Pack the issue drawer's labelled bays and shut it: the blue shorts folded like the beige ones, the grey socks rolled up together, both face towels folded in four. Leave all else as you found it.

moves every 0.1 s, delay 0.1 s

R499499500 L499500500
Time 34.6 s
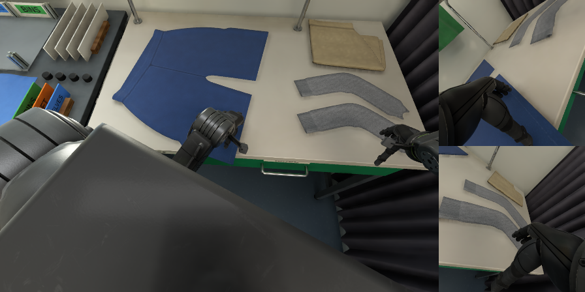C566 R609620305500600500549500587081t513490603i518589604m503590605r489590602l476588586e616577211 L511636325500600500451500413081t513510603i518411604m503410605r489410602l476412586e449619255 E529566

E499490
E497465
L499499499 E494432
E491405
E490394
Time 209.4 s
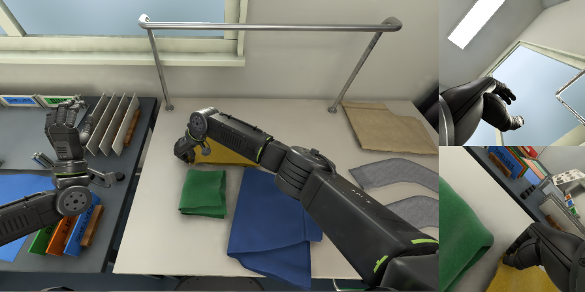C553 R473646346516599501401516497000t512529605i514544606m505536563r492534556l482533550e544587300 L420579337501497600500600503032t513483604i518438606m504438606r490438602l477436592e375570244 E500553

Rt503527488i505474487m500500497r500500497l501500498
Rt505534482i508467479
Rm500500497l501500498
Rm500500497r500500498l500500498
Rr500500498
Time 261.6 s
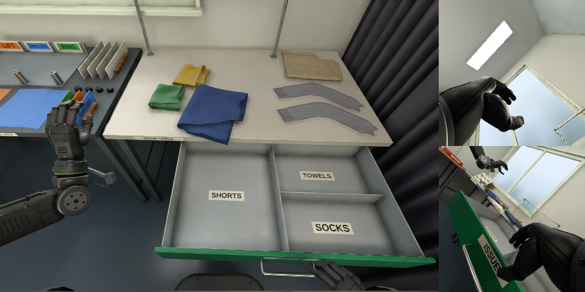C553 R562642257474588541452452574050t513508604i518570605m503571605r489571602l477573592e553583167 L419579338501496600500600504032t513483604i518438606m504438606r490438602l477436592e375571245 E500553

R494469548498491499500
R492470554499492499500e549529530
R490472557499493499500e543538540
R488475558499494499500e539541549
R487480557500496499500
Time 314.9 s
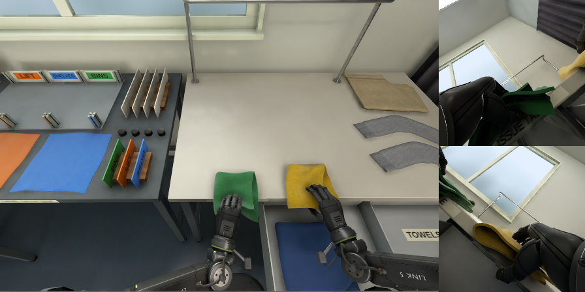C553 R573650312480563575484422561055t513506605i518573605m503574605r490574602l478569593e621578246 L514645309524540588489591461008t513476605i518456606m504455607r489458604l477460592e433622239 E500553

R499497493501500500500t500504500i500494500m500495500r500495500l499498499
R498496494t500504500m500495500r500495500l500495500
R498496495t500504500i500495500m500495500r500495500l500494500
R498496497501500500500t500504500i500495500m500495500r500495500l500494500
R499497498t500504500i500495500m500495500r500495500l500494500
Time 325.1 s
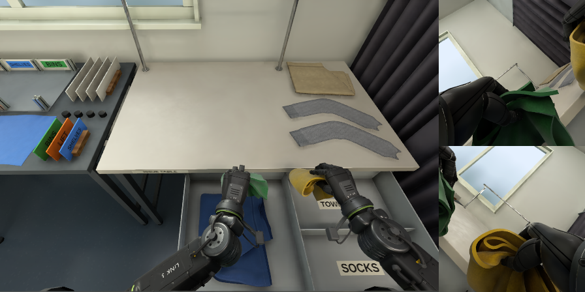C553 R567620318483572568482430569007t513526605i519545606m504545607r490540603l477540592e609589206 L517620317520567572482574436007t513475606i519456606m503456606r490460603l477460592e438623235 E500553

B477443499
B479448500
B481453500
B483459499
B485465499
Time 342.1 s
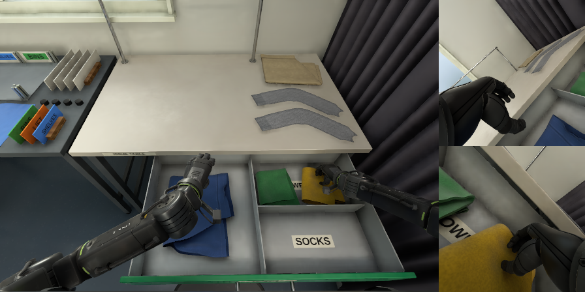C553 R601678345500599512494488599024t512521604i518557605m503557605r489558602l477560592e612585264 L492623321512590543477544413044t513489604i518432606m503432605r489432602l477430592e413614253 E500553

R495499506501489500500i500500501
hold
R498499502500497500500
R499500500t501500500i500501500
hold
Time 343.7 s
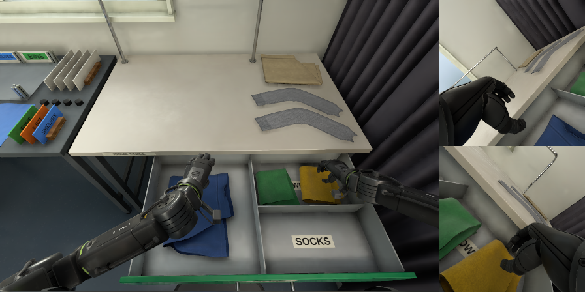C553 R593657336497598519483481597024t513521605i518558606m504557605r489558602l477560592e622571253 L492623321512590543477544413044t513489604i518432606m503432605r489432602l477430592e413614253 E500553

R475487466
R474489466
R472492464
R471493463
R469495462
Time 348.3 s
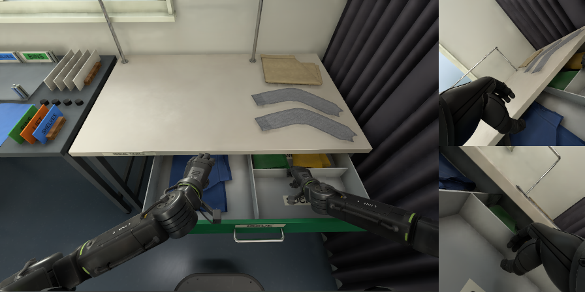C553 R569671341498597526493474596024t513522605i518558606m503558605r489558602l477560592e610590261 L492623321512590543477544413044t513489604i518432606m503432605r489432602l477430592e413614253 E500553

R499499516
R499499514m499504501
hold
hold
Rm500503501
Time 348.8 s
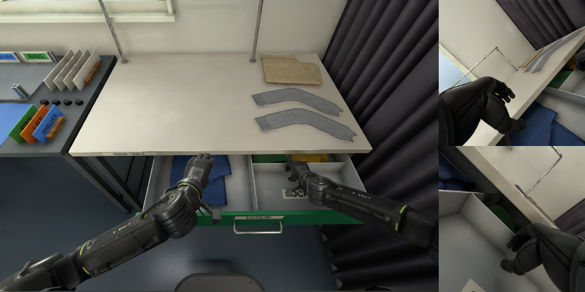C553 R569671347498597526493474596024t513522605i518558606m503559605r489558602l477560592e608591264 L492623321512590543477544413044t513489604i518432606m503432605r489432602l477430592e413614253 E500553

hold
hold
R500485489t499494500i500505500m500509501r500505500l500505500e511488497
R500471479t499489500i500510500m500515500r500510500l501507500
R499459474501500500500m501511500l501507500
R498454474502500500500m500502499l500505500
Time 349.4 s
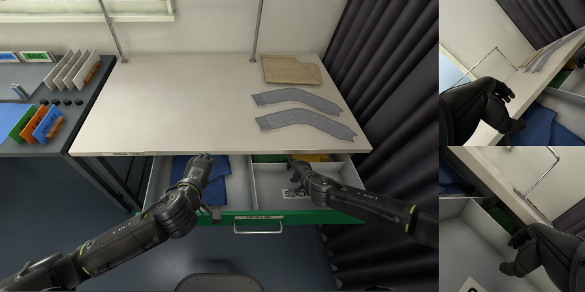C553 R569666343498597526493474596040t512514605i518565606m503569606r489565602l477566592e610587263 L492623321512590543477544413044t513489604i518432606m503432605r489432602l477430592e413613253 E500553

R498451478504500500500m500497500
R497449480505500501500
R497448481506500501500m500498500
R497448481506500501500
R497449480506501500500
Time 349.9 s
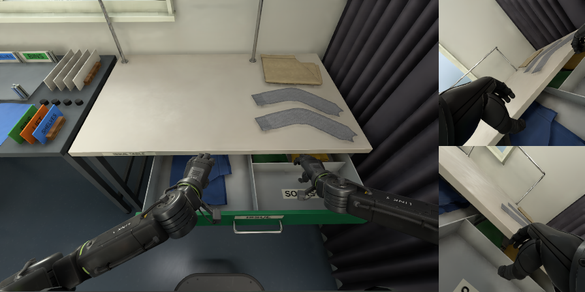C553 R568645335498595532494468594045t512511605i518568606m503568606r489568602l477569592e620576256 L492623321512590543477544413044t513489604i518432606m503432605r489432602l477430592e413613253 E500553

R496449479506502500500
R496449479506503500500
R496452479505504501500
R497466485
R498482491502502500500
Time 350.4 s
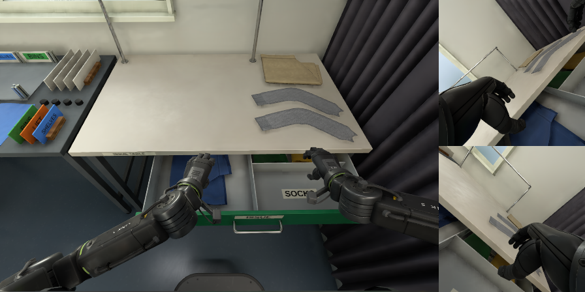C553 R567625327499592540497460592045t512511605i518568606m503568606r489568602l477569592e625565249 L492623321512590543477544413044t513489604i518432606m503432605r489432602l477430592e413614253 E500553

R499493496
hold
hold
hold
B502500500
R499499499 B510500500
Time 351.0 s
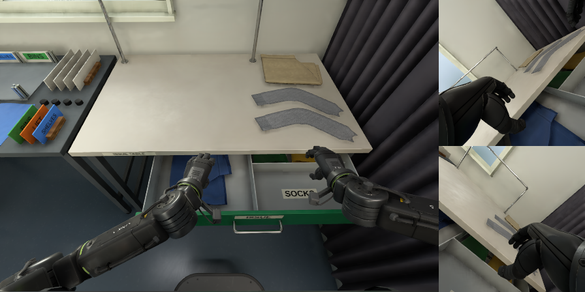C553 R567622326500591541498459591045t512511605i518568606m503568606r489568602l477569592e626563247 L492623321512590543477544413044t513489604i518432606m503432605r489432602l477430592e413614253 E500553

B520500500
B530499500
B539499500
B547499500
B553499500
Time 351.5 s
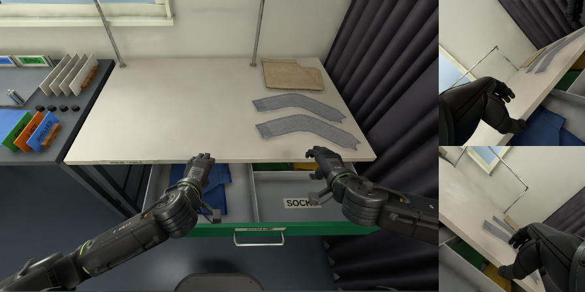C553 R567622326500591541498459591045t512511605i518568606m503568606r489568602l477569592e626563248 L492623321512590543477544413044t513489604i518432606m503432605r489432602l477430592e413614254 E500553

B557498499
B559498499
B559499500
B557499500
B552499500
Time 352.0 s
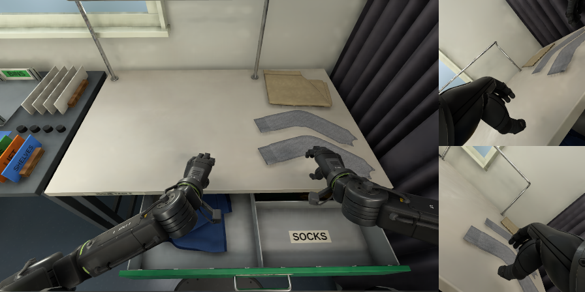C553 R567622326500591541498459591045t512511605i518568606m503568606r489568602l477569592e626563247 L492623321511590543477544413044t513489604i518432606m503432605r489432602l477430592e413613253 E500553

B546499500
B539499500
B531499500
B521499500
B510500499
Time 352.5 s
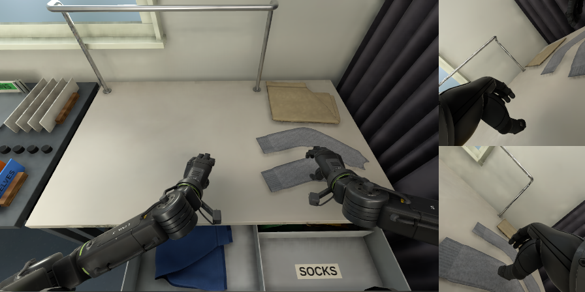C553 R567622325500591541498459591045t512511605i518568606m503568606r489568602l477569592e626563246 L492623320512590542477544413044t513489604i518432606m503432605r489432602l477430592e413613252 E500553

hold
hold
hold
hold
hold
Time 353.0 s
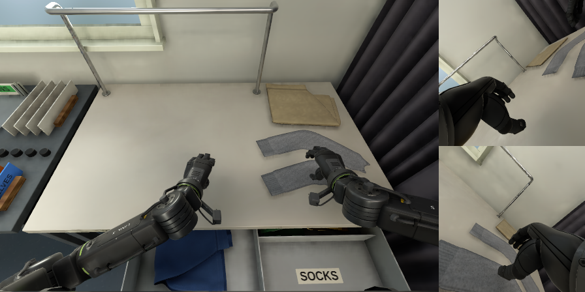C553 R567622326500591541498459591045t512511605i518568606m503568606r489568602l477569592e626563248 L492623321512590543477544413044t513489604i518432606m503432605r489432602l477430592e413614254 E500553

B501501493
L499499498 B503502478
B506503460
B508504449
B508504446
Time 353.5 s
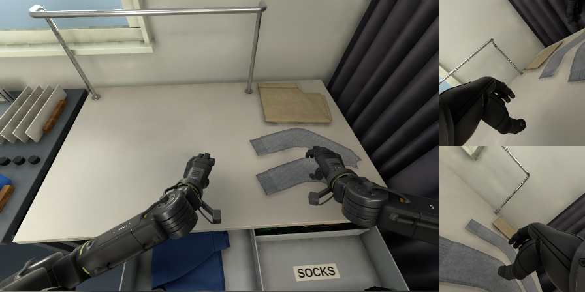C553 R567622326500591541498459591045t512511605i518568606m503568606r489568602l477569592e626563248 L492623321512590543477544413044t513489604i518432606m503432605r489432602l477430592e413614254 E500553

B507503452
B505502466
B503501485
hold
hold
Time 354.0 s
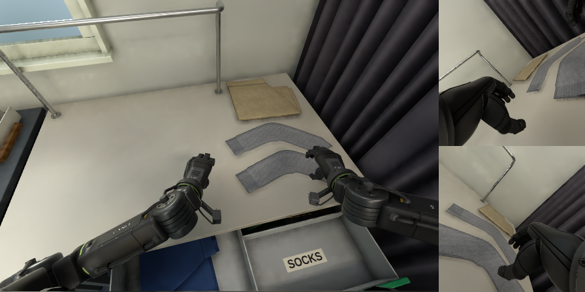C553 R567622326500591541498459591045t512511605i518568606m503568606r489568602l477569592e626563247 L492623321511590543477544413044t513489604i518432606m503432605r489432602l477430592e413613253 E500553

hold
hold
R504500512497501500500t500503500i500497500m500497500r500497500l500497500 L507500513497504501500t500497500i500503500m500503500r500503500l500503500
R509502524495502500500t500505500i500495500m500494500r500495500l500495500 L514501527494509502500t500495500i500505500m500505500r500505500l500505500
R514504533493504500500i500495500r500495500l500495500 L519502538491512503500i500505500r500505500l500505500
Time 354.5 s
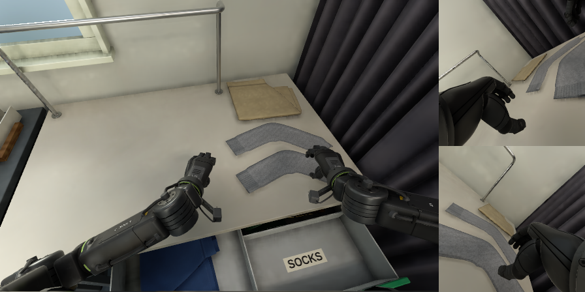C553 R567622328500592539499461592042t512512605i518566606m503566606r489567602l477568592e626563248 L493623323512590541475543413041t513487604i518434606m503434605r489434602l477432592e414613254 E500553

R516505536492504500500t500505500i500494500m500495500r500495500l500495500 L520503541490513503500t500496500i500505500m500504500r500504500l500504500
R516506535491505500500t500504500r500496500 L521504540490514504500t500497500i500502500m500501500
R517507533491505500500t501504499i500497499m500498499 L521505538491514504500t500499500i500502500m500501500
R517508531492505501500t500501500i500499500m500499500 L521507537491514504500t500498500i500502500
R517509530492505501500t500501500 L521508536492514504500t500493499i500505499m500503500
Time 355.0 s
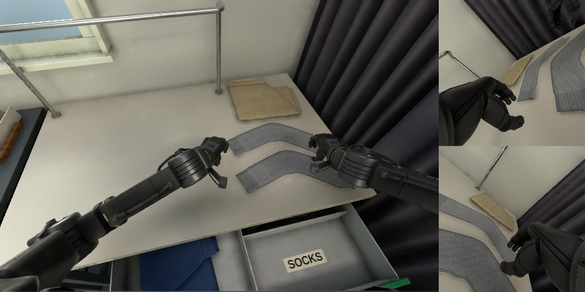C553 R574625342502596527505473596028t513519604i518559605m503560605r489560602l477562592e623567254 L502626339512596526456529415031t513483604i517439606m503438605r489438602l477437592e420609272 E500553

R518510530492506501500 L521509535492514504500t500499500i500501500m500501500
R518512529491506501500 L521510534492514504500i500498500
R518513527491507501500 L521511533492514505500
R519515526491507501500 L521513532493514505500
R520517525492507501500 L521516531493514506500t500501500
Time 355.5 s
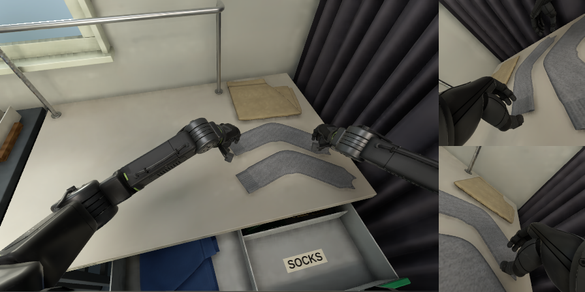C553 R582631354501599514513486598028t513519604i518559606m503560606r489560602l477562592e619570262 L511631353509599512438515423029t513481604i518439605m503439605r489438602l477437592e429601286 E500553

R521519524492507501500e485506525 L521520530493514506500
R522522522491508501500 L520522528494515506500
R521522520492508501500 L519523526495514506500
R515516513494506501500 L513516517497510504500
L507508509
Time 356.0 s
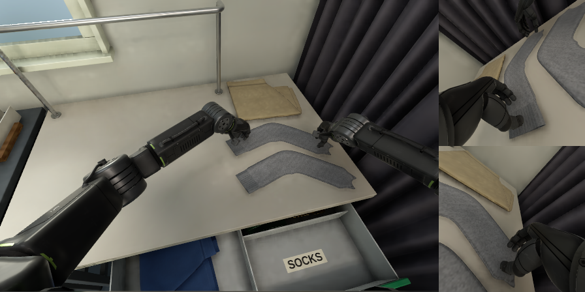C553 R591640363500600502524499597028t513519604i518559606m503560606r489560602l477562592e613573271 L519640365502600501423502436030t513482604i518439605m503439605r489438602l477437592e445591297 E500553

L502502501500502501500
hold
hold
hold
hold
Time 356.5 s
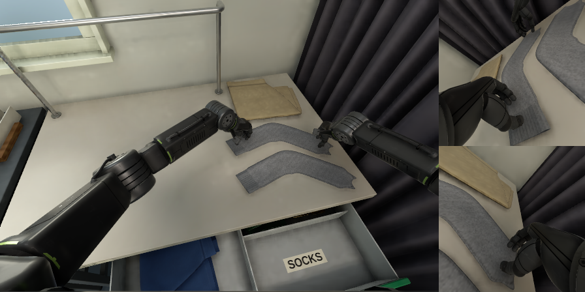C553 R593641364500600500526500597028t513519604i518559606m503560606r489560602l477562592e612574274 L520641366500600500421500438030t513482604i518439605m503439605r489438602l477437592e451589299 E500553

L499499499
hold
R500499499
R500499499
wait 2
R498502499 L499502499
R497505499501501499500 L499505499501502499500
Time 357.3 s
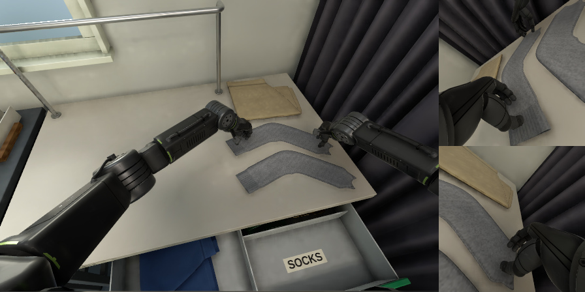C553 R593641364500600500526500597028t513519604i518559606m503560606r489560602l477562592e612574273 L520641366500600500421500438030t513482604i518439605m503439605r489438602l477437592e450589298 E500553

R496507499502502499500 L499508498501503498500
R496508500502502499500 L499509498501503498500
R496508500503502499500 L499508498501503498500
R496507500 L499508498502503499500
R497505499 L499506498501502499500
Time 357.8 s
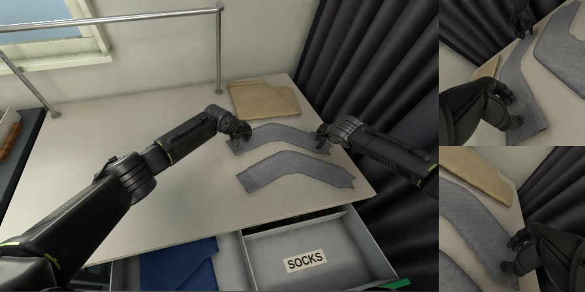C553 R592644365501600502528498596028t513519604i518559606m503560606r489560602l477562592e611576274 L520644366502600501419502441030t513482604i518439605m503439605r489438602l477437592e451590298 E500553

R498502499501501500500 L499503498
hold
Lt500501501
hold
hold
hold
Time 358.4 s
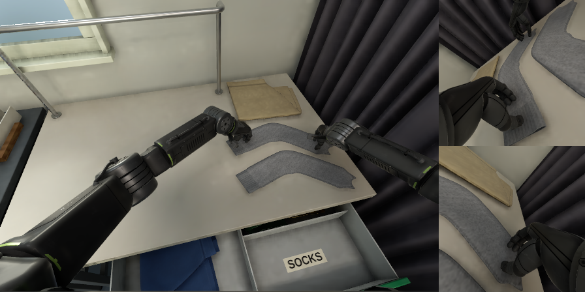C553 R591646365501600504529496596027t512520604i518559606m503560606r489560602l477562592e610577274 L521645366503600502418503442030t512481605i517439605m503439605r489438602l477437592e452590298 E500553

Rt501504501i500493500m500494500r500495500l500495500 Lt500495500i500505500m500505500r500505500l500505500
hold
Rt501505500i500493500m500494500r500495500l500495500 Lt500495500i500505500m500505500r500505500l500505500
R500501500499500500500t501506499i500493499m500494499r500495500l500495500 L499502500500500500500t501495500i500505500m500505500r500505500l500505500
Rt501507499i500493499m500494499r500495500l500495500 Lt501495500i500505500m500505500r500505500l500505500
Ri500494500m500495500r500495500l500495500 Li500506500m500505500r500505500l500505500
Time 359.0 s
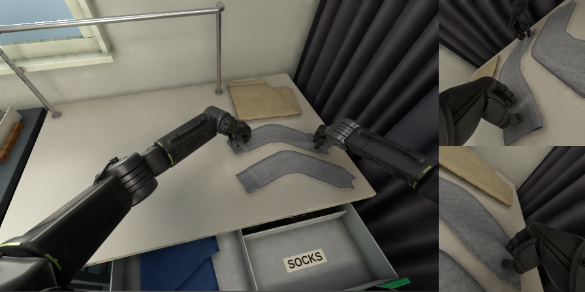C553 R591645365501600503529497596015t512524605i518551606m503552605r489554602l477556592e610577275 L521645366503600502418503442020t512477605i517445605m503445605r489445602l477443592e452590298 E500553

Rt500504500i500495500m500496500r500495500l500495500 Lt500495500i500506500m500505500r500505500l500505500
Rt500503500i500495500m500496500r500495500l500495500 Lt500495500i500506500m500505500r500505500l500505500
Rt500504500i500494499m500495500r500495500l500495500 L498502499500500501500t500495500i500506500m500505500r500505500l500505500
Rt500504500i500494498m500495500r500494500l500495500 Lt500495500i500507500m500505500r500505500l500505500
R499501499499500500500t500505500m500495500r500494500l500495500 Lt500495500i500507499m500505500r500505500l500505500
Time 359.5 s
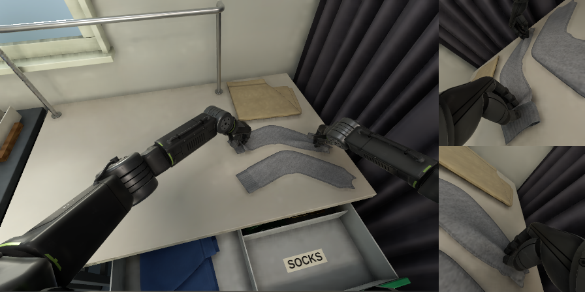C553 R591646365501600503529497596001t513530604i518543606m503545605r489546602l477548592e610577275 L521645366502600502418503442005t512471605i518453606m503453605r489453602l477451592e452590298 E500553

Rt500506500m500495500r500494500l500495500 Lt500494500i500508498m500506500r500505500l500505500
Rt500503500i499499500m500499500l500495500 Lt500493499m500506499r500506500l500505500
Rt501509497i499496499m500497498 Li499505498m501502499l500504500
Rt501516494i499491497m501495497 Lt501487496i499508497m501504498
Rt502519493i499490496m501494497 Lt502481493i498511495m501505497
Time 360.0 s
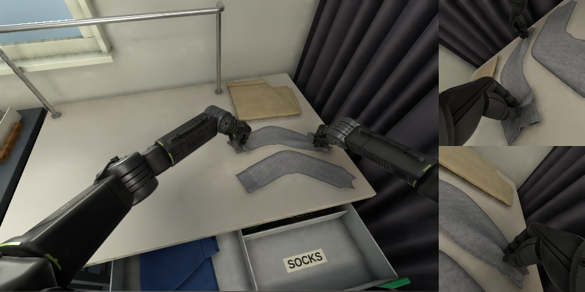C553 R591645365501600502529498596000t513531605i518542606m503542606r489538602l477540592e610577275 L521645366502600502418502443000t512469606i518457606m503458606r489461603l476459592e452590298 E500553

Lt502480492i498513495m500506497
L499502499
hold
hold
hold
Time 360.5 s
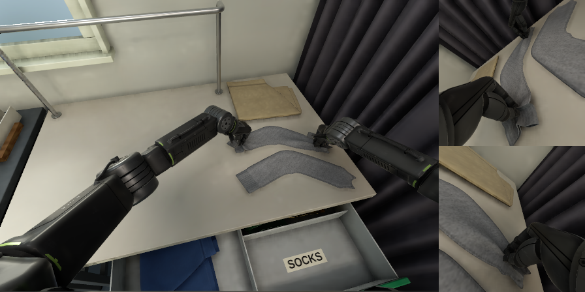C553 R591645365501600502529498596000t513532605i518542605m503541606r489538602l477540592e610577275 L521645366502600502418502443000t511468605i514457605m502458606r489462602l477460592e452590298 E500553

R500490499 L498490498
R500478498 L498479498
R500468497 L499469497e488491507
R500464495i498490496 L500464495
R500462493 L500462492
R501461490 L501462489499500500500
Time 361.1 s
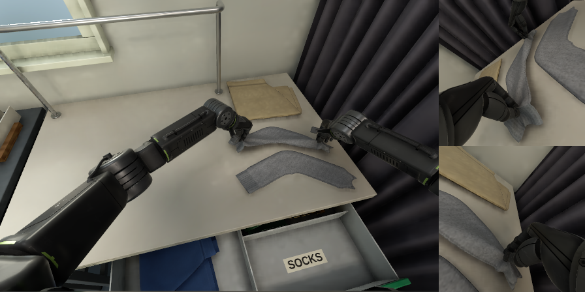C553 R591637364501600502529498596000t513533605i518542605m503541605r489538602l477540592e612573273 L521637365502600502418502442000t511469605i514457605m502458606r489462602l477460592e448588299 E500553

R502461488 L502462487
R503465485 L503465484
R503474482 L504474481
R504484479 L504484478
R505494475 L506494473
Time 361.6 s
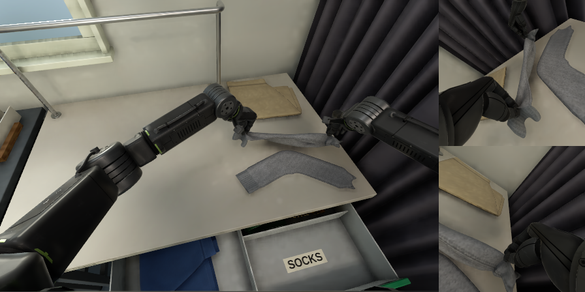C553 R593623359501600502529498596000t512533605i516541605m503541605r489538602l477540592e618567268 L522623360502600501418502442000t511469605i514457605m502458606r489462602l477460592e443585301 E500553

R506502471 L507502469
R506507469 L507508467
R506510469 L508511467
R505515471 L507515470
R505519473 L506519472
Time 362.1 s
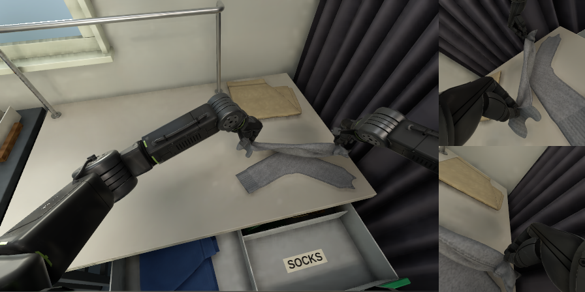C553 R595623348501600502529498596000t512533605i516541605m503541605r489538602l477540592e623563259 L525623348502600501418502442000t511469605i514457605m502458606r489462602l477460592e440590298 E500553

R505523476 L505523474
R505525477 L505525475
R504525476 L506525475
R505525476 L506525475
R505524476 L506524475e501512489
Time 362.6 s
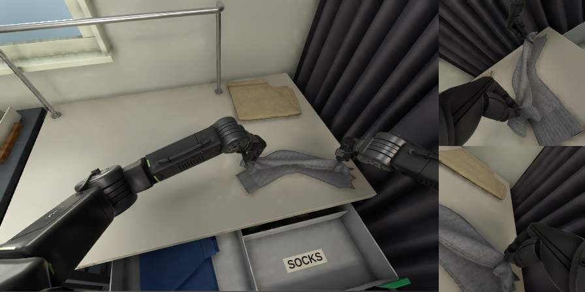C553 R598633338501600502529498596000t512533605i516541605m503541605r489538602l477540592e625562252 L528633338501600501418502442000t511469605i514457605m502458606r489462602l477460592e440596293 E500553

R504523478 L505523477
R502516484 L503516483
hold
L500503496
hold
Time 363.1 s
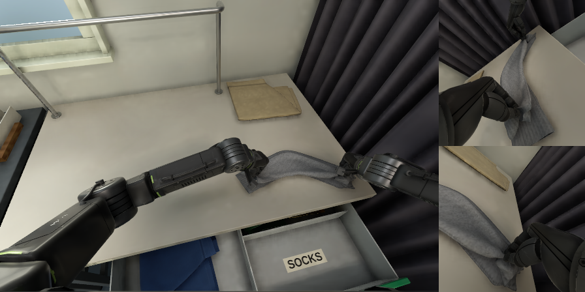C553 R599641331500600502529498596000t512533605i516541605m503541605r489538602l477540592e625562249 L530641330502600501418502442000t511469605i514457605m502459606r489462602l477460592e440601289 E500553

hold
L499499499
R499501499 L499501500
R499504500 L500504500
R498507501 L501507501
R497509502 L502509501
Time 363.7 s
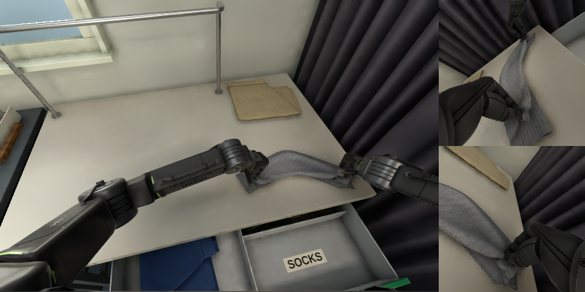C553 R599642331501600502529498596000t512533605i516541605m503541605r489538602l477540592e625562249 L530642330502600501418502442000t511469605i514457605m502459606r489462602l477460592e440601289 E500553

R497508502 L502508501
hold
hold
R499500499
hold
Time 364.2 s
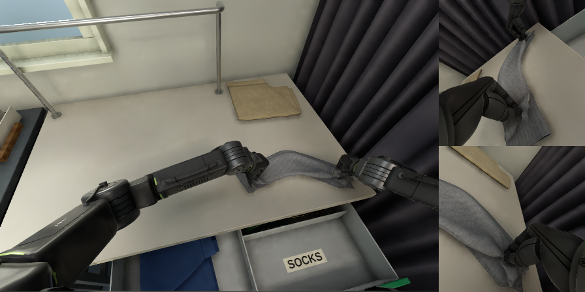C553 R599645332501600502529498596000t512533605i516541605m503541605r489538602l477540592e625565251 L531645331502600501418502442000t511469605i514457605m502459606r489462602l477460592e441602289 E500553

hold
R500500499t502514494i500493497m500497498r500502500l499502500 L498501499t503483494i502510496m501502498r500498500l499498500
Rt501502498i501504500m500507500r499509501l498509501 Lt502496498i503499500m501492500r499491501l498492501
R500500499t500488499i501515501m500519501r499519501l498523501 L498501498t502511499i503485500m500484500r499477502l499479501
R500500499t500483500i501521501m500521501r499520500l500522500 L498501498t501517499i502481500m500481500r500480500l501479500
R501500498501500500500t500481500i500521498m500515499r501513499l502514499 L498500498501500499500t501519500i501481499m500484500r501488499
Rt500486500i500517497m500510499r502508499l502505499 L497500498t500515499i501485498m501487499r501493498l501493499
